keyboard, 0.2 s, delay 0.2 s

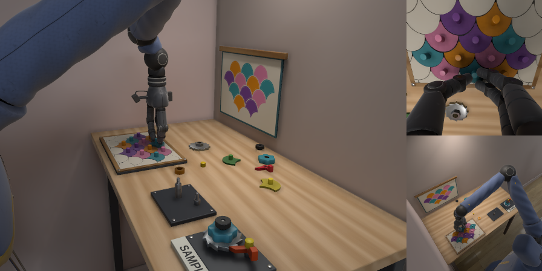R -147 353 1039, 0 100 1, -41 -1 91, 6, tips 0 -15 176, 15 14 178, -15 12 177. Base. Camera 395, 1 32 95, 100 -2 0

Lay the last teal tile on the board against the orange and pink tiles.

> f3 q1 x6
